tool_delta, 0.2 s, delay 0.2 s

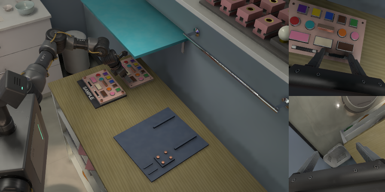R -55 1032 348, 0 100 0, -14 0 99, 110. L -104 1256 1465, 41 88 25, 52 0 -85, 68. Base. Camera 1289, 0 69 72, 100 0 0

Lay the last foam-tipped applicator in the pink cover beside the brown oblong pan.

R500500500 L498500501500500500506 B500500500
